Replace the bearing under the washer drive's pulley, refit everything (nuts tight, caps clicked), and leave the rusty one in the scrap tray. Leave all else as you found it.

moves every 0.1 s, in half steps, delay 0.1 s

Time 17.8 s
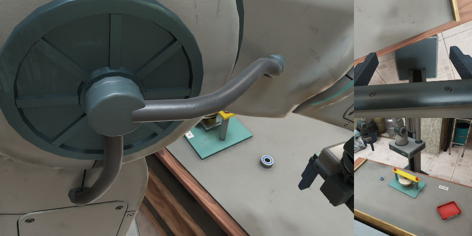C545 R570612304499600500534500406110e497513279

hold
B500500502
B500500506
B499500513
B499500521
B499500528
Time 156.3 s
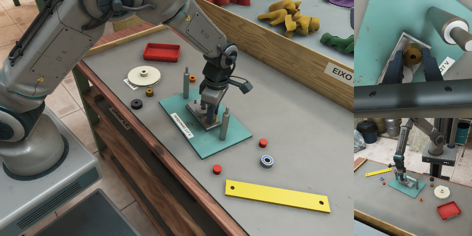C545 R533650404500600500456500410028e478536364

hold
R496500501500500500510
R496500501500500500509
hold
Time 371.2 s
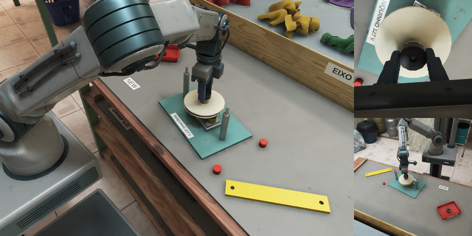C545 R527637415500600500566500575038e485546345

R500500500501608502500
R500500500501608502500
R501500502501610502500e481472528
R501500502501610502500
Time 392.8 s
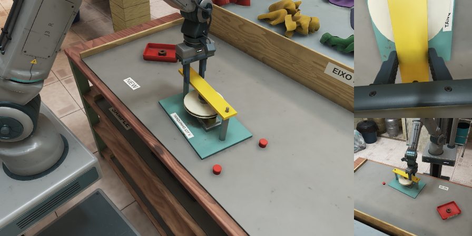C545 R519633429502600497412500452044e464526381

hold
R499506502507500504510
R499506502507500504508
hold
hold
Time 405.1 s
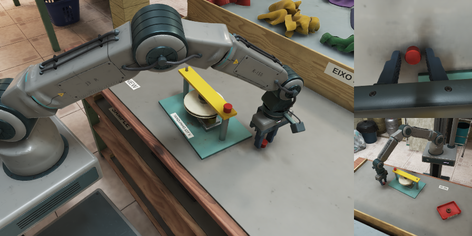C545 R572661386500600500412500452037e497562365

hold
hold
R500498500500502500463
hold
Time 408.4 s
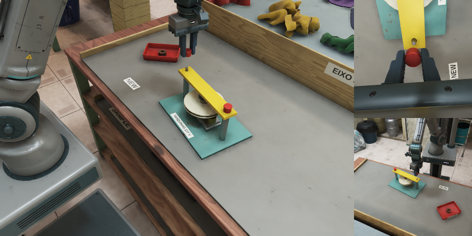C545 R514616440500600500412500453023e457522383

hold
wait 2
R498520501
R498540499
R498548501
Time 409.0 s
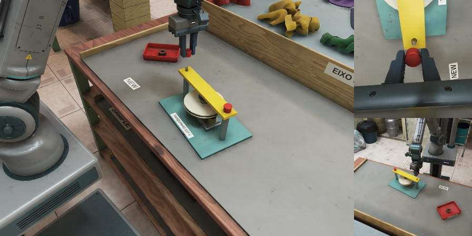C545 R514617440500600500412500453023e457523383

R500540500
R500530500
R500522500
R500516500
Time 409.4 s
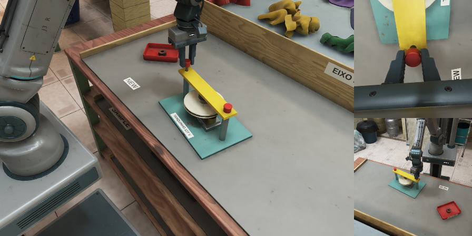C545 R513626440500600500412500453023e460525385

R500516500e512506497
R500518500
R500518500
R498516501
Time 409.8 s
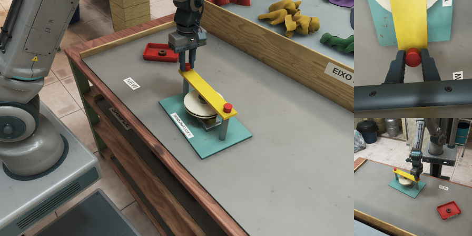C545 R513630440500600500412500453023e462526385

R498524501
R498532501
R498538501
hold
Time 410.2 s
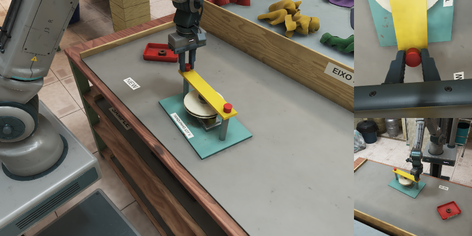C545 R513630440501600500412501453023e462526385

hold
R500526500
R500516500
R500506500
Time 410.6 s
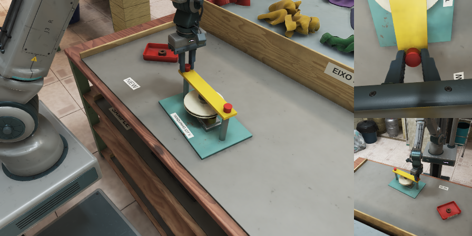C545 R513630440500600500412500453023e462526385

R500498500
R498496501
hold
hold
R498496501500500500510
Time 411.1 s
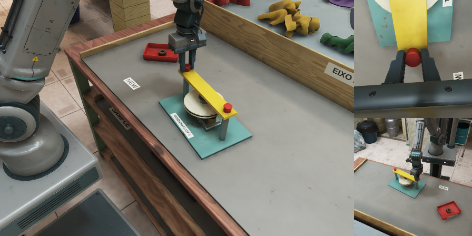C545 R513630440500600500412500453023e462526385

R498496501500500500508
R500498500
hold
R502492499
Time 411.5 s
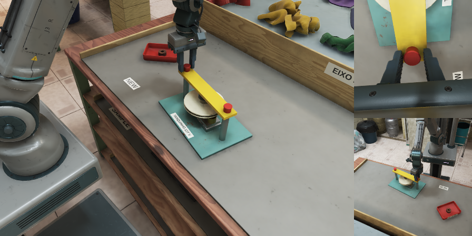C545 R513629440500600500412500453031e461526385

R500474500
R498456499
R494442495
R486436489500500500519
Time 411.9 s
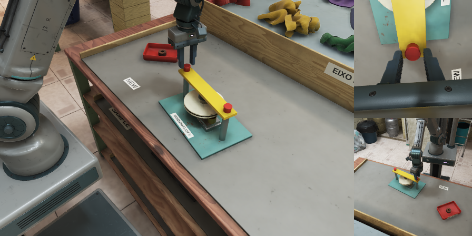C545 R513623440500600500412500453031e458523383

R476440482
R465448473
R457456467
R459466468
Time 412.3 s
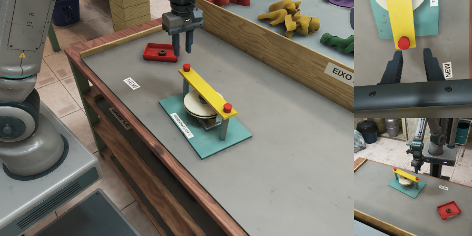C545 R507611436500600500412500453037e447517378

R468474476
R481486487
R492494494
hold
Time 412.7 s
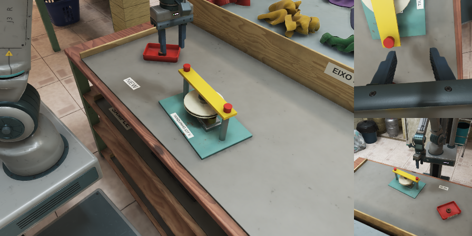C545 R501606431500600500412500453050e441514376

hold
hold
hold
hold
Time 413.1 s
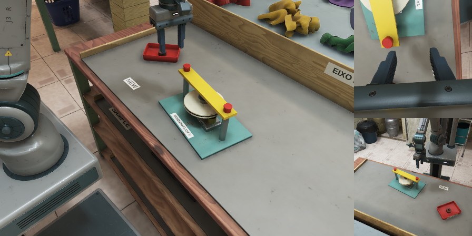C545 R501606431500600500412500453050e441514376

hold
hold
hold
hold
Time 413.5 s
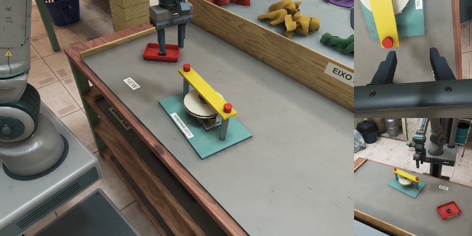C545 R501606431500600500412500453050e441514376

done
